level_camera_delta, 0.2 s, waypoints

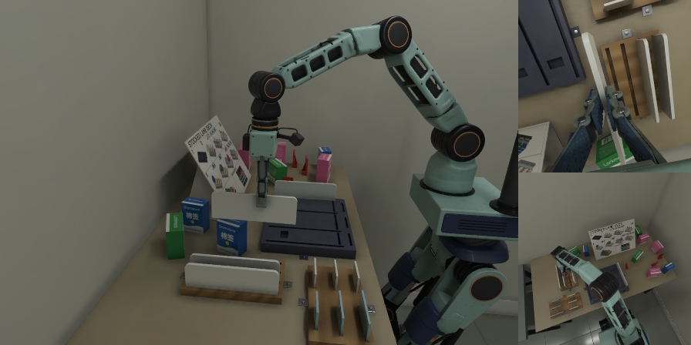R 16 394 862, -1 100 -1, -12 -1 -99, 7. Base. Camera 570, 1 35 94, 100 -2 0

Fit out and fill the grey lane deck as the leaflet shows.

R533501549500500499493 B500500500
